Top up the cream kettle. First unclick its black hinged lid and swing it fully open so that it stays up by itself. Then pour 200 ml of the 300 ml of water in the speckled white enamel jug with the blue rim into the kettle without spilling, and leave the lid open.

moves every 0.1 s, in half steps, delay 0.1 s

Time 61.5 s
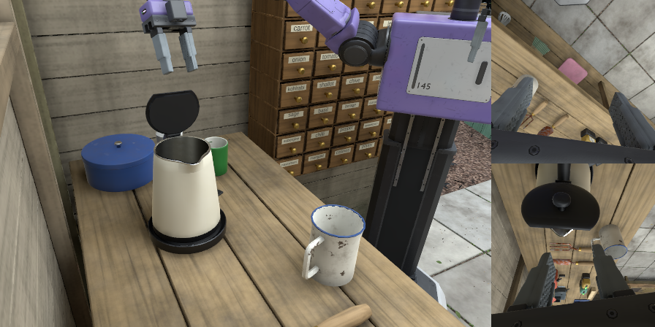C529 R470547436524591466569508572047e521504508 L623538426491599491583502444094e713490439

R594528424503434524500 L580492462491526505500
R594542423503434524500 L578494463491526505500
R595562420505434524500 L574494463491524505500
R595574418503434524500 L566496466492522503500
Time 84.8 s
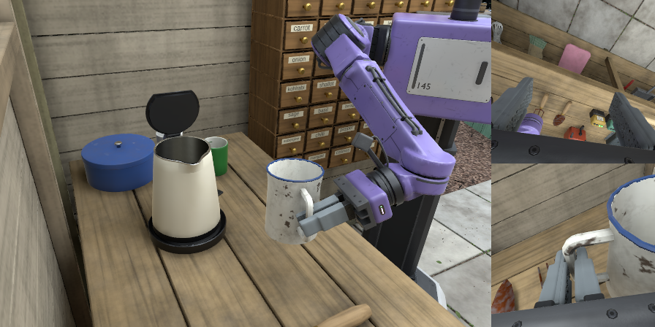C529 R527595373410540481482507598011e551537454 L649536414481597484563500422094e738506439

R594576513512490503500
R586576516508492501500
R575574517506492501500
R553570520504494500500
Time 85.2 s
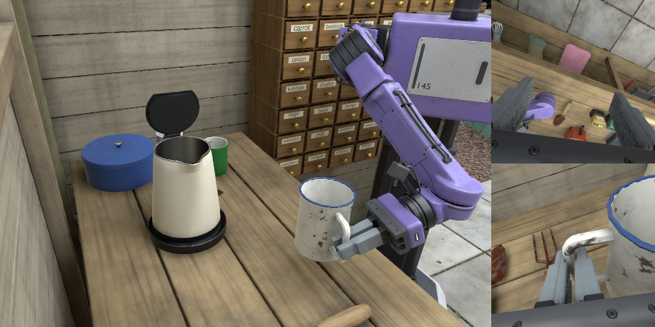C529 R543609375411540478477501597011e560544450 L649536414481597484563500422094e738506439

R533562520502494500500
R514546514
R505532507
R500516504
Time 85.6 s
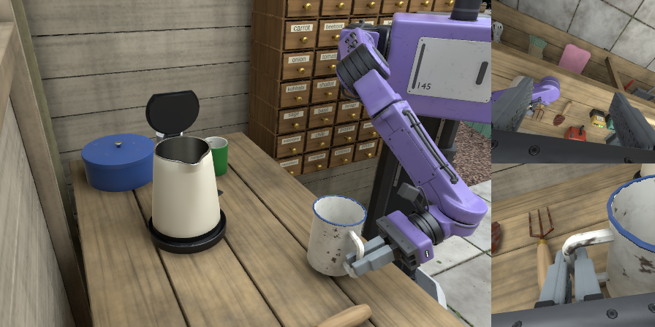C529 R549620378412541476474501597011e562549450 L649536414481597484563500422094e738506439

R500510502
R500504502504500502500
hold
hold
